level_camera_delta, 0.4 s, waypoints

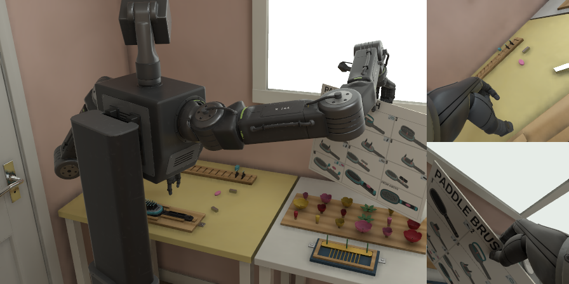R 456 476 1305, 1 100 0, 68 0 73, 0, tips 12 30 105, 16 42 105, 4 41 103, -11 38 102, -23 41 92. L -182 881 1587, 0 100 0, -40 0 -92, 32, tips 13 -7 105, 13 -67 106, 5 -36 62, -8 -34 56, -18 -33 50. Base. Camera 1758, -1 40 92, 100 4 0

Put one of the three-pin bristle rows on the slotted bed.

R500499500500500500500t500515494i500490496m500499499r501498499l500500500 L595500567500500500492t500495500i500504500m500500501r500500499l500500501 B500500500
